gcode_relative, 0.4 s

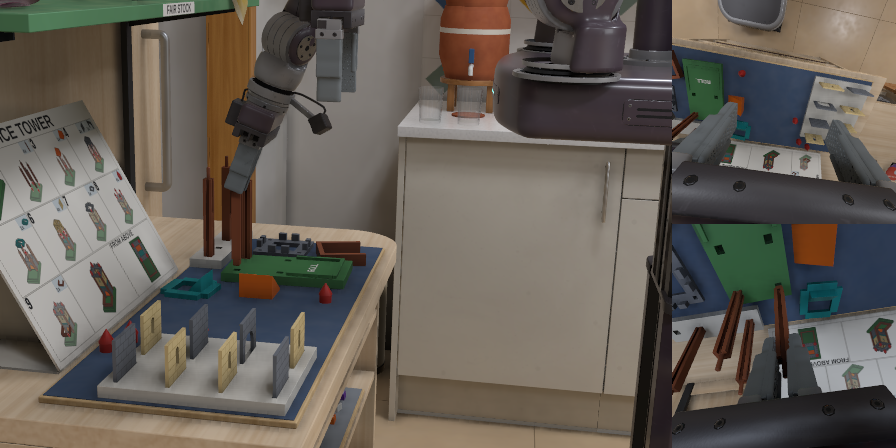R 518 56 161, 34 2 -94, -4 100 0, 13. L 337 241 328, 0 0 -100, 0 100 0, 94. Base. Camera 112 1452 467, 18 -95 -25, -98 -19 2

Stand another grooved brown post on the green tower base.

T1 G91 G1 X-0.4 Y-0.2 Z-5.9 A-0.2 B-0.4 C0.0 S0.1
